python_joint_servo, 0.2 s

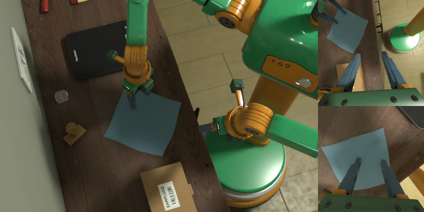R joints -9 108 -24 118 91 -52 -52, 257 -343 47, 1 2 -100, -98 21 0, 47. L joints 99 4 -92 91 -71 68 -55, 286 -111 166, -15 -36 -92, -66 73 -18, 51. Torso joints 788. Camera 720 -45 1192, -37 -19 -91, -47 88 1
right.servo_j([-0.157, 1.876, -0.426, 2.064, 1.594, -0.902, -0.915])
right.gripper.move(0.047)
left.servo_j([1.725, 0.065, -1.606, 1.597, -1.239, 1.178, -0.955])
left.gripper.move(0.051)
torso.move(0.788)

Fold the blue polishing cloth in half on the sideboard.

right.servo_j([-0.111, 1.914, -0.519, 2.051, 1.635, -0.848, -1.011])
right.gripper.move(0.044)
left.servo_j([1.666, 0.058, -1.659, 1.675, -1.332, 1.009, -0.740])
left.gripper.move(0.047)
